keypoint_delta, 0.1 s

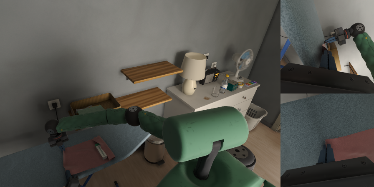R -476 972 823, 9 99 5, 86 -10 50, 2. L -383 966 643, -50 0 87, 41 -88 24, 2. Base. Camera 975, 2 53 85, 100 -4 0

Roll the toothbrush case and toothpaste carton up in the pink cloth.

R498499498491501497509499507 L500498500505487503493514496 B500500500
